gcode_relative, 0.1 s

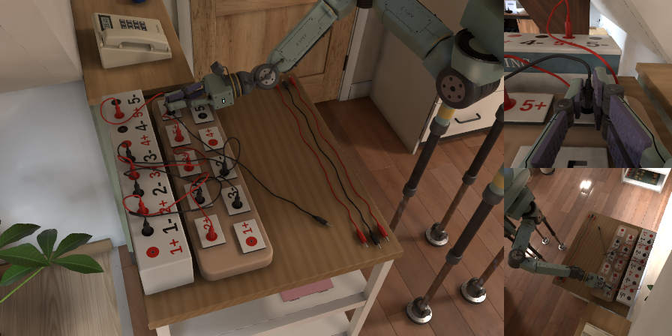R 910 -224 71, 99 2 -12, 2 -100 2, 11. Base. Camera 1041 749 920, -23 -62 -75, -95 30 4

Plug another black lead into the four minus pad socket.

G91 G1 X-0.1 Y0.4 Z2.7 A0.0 B0.0 C0.0 S0.0
